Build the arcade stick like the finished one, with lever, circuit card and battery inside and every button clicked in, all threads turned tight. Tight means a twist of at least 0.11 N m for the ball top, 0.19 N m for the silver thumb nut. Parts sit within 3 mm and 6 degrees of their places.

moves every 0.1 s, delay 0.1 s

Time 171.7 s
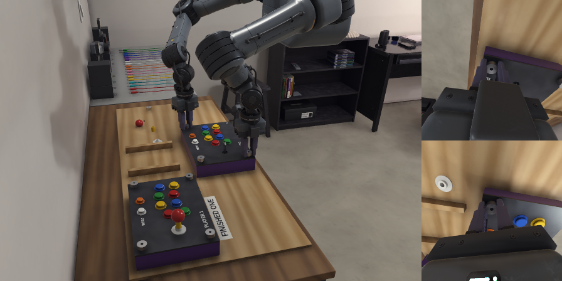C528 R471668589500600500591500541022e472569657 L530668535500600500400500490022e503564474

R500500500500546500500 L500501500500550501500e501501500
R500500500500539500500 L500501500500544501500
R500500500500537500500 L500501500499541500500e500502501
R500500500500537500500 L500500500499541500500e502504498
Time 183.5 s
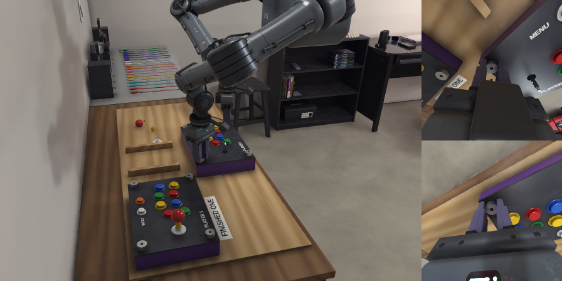C528 R512668600500600500496500400022e469565653 L489667524500600500564500577023e510565462

R501500500500547500500 L500500500500539500490
R501500500500556500500e506508508 L500500500500547500500
R501500500500558500500 L500500500500549500500
R501500500500559500500 L500500500500549500500e492486506
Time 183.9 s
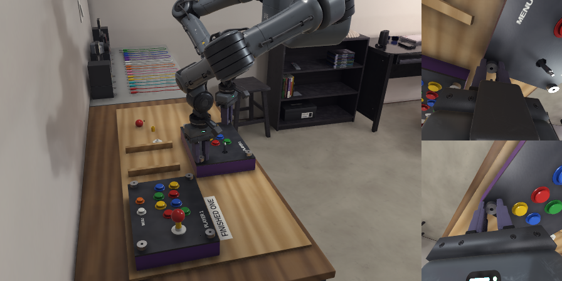C528 R512668600500600500434500425022e472569657 L489667524501600501596499528023e507560463

R500500500500559500500 L500500500500548501500
R500500500500559500500 L500500500500548501500
R500501500500558501500 L500500500499549500500e491486509
R500501500500558500500 L500500500499549500500
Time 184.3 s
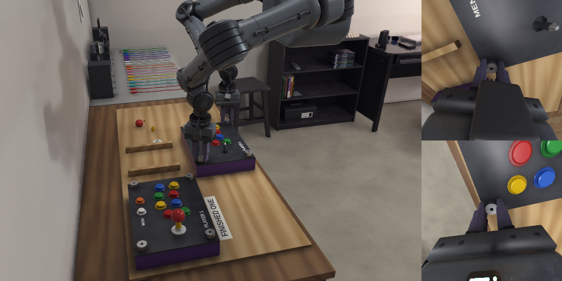C528 R513668600500600500400500505022e475573660 L489667524500600500590500456022e504554466

R500501500500558500500e505506504 L501500500500549500500
R500501500500558500500 L500500500500548500500e497495504
R500501500500558500500 L500500500500548500500
R500501500500558500500 L500500500500548500500e499499502
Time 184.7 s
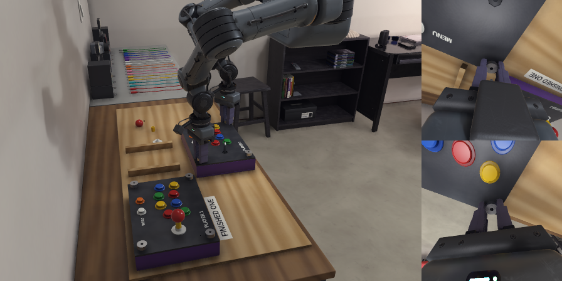C528 R513668600500600500440500580022e478576663 L489667524500600500536500407022e502550469

R500501500500558500500 L500500500499549500500e500501500
R500501501500558500500 L500500500500549501500e502504498
R500501501500559500500 L500500500500549501500
R500501501501558500500 L500500500500549500500e499498501
